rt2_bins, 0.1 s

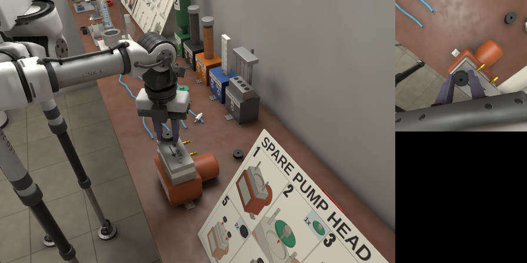R 543 -188 146, -1 1 -100, 97 -25 -1, 29. Base. Camera 601 -773 662, 2 75 -66, 100 -7 -5

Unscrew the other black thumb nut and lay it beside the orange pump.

0 128 129 128 128 128 173 209 128 128 128
